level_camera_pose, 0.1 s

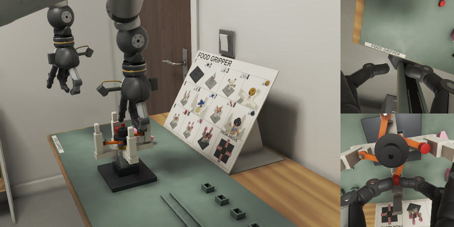R -95 347 904, 0 100 0, -38 0 93, 7, tips 0 -15 129, 23 94 137, 0 10 131, -23 96 134. L -324 301 1119, 0 100 0, 66 1 -76, 23, tips 0 21 129, 23 -102 130, 0 -20 130, -23 -102 129. Base. Camera 479, -1 32 95, 100 4 0
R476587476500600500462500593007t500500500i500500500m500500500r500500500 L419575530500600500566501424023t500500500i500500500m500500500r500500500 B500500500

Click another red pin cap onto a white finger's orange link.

R476587476500600500462500593000t500504498i500504497m500494497 L419575530500600500566500424023i500499499
